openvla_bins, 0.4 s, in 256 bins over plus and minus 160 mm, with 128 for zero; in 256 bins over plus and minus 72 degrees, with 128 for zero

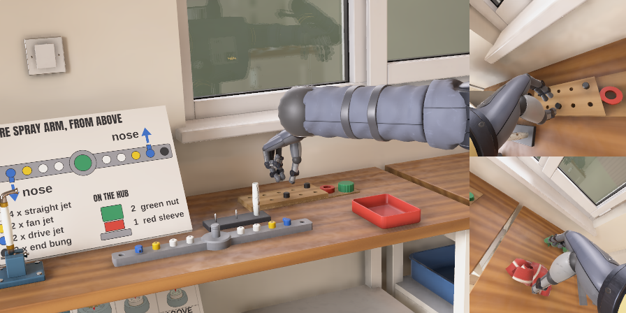R 674 -149 1514, 6 97 24, -18 -23 96, 96, tips 15 -12 123, 21 106 124, 4 106 125, -13 107 122, -28 104 102. L 126 50 1611, 6 97 25, 71 13 -70, 22, tips 15 -28 125, 23 -65 125, 6 -65 126, -9 -40 66, -21 -39 59. Base. Camera 1314, -6 -97 -24

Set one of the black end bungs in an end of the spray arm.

128 128 128 128 128 128 255 128 128 128 128 128 128 128 128 128 128 128 128 128 128 128 129 137 130 127 128 129 59 128 128 128 128 128 128 128 128 128 128 128 128 128 128 128 128 128 128
